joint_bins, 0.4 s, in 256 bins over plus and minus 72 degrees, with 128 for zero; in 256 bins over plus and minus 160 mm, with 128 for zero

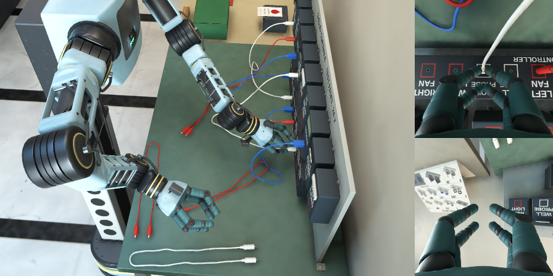R joints -28 103 -45 136 -43 -76 51, 347 -421 228, 87 -31 -38, 34 94 0, 18, tips 19 -17 131, 19 17 131, -19 17 131, -19 -17 131. L joints 33 -8 -68 52 -32 -53 -4, 574 -60 96, 85 -1 -53, 1 100 0, 2, tips 19 8 131, 19 -10 131, -19 -7 131, -19 6 131. Torso joints 901. Base. Camera 385 -908 1112, -5 64 -76, 100 8 0

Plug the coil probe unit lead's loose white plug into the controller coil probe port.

128 129 127 129 127 127 129 41 128 128 128 128 128 128 128 128 128 128 128 128 124 132 127 138 127 123 127 0 128 127 127 128 129 128 128 130 128 128 126 128 128 128 128 128
